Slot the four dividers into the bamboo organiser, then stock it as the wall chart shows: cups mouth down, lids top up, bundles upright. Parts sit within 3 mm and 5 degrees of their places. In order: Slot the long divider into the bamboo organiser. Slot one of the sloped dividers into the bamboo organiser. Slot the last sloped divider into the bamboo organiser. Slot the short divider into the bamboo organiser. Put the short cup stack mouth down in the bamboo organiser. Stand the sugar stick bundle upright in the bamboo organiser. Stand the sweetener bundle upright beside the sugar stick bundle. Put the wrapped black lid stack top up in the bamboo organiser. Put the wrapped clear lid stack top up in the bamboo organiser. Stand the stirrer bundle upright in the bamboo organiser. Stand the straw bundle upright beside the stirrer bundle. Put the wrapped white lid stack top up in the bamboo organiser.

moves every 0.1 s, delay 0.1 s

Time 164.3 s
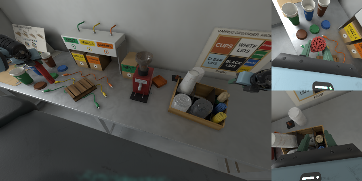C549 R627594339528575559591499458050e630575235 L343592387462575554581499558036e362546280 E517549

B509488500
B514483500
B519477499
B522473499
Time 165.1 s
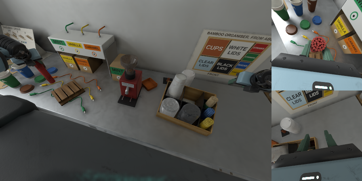C549 R627594339528575559591499458050e628575235 L343592387462575554581499558036e360546280 E517549

B528465500
B527467500
B524470499
R499499500 B521473499
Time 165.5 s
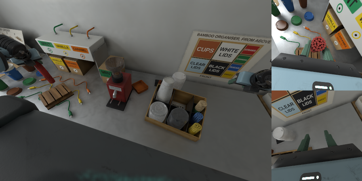C549 R627594339528576559591499458050e628575235 L343592387462575554581500558036e360546279 E517549

B518478500
B514483500
B509489500
B504494500
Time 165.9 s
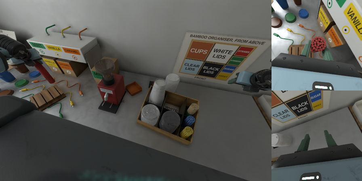C549 R627594339528576559591499458050e629575235 L343592386462575554581500558036e361546280 E517549

hold
hold
hold
hold
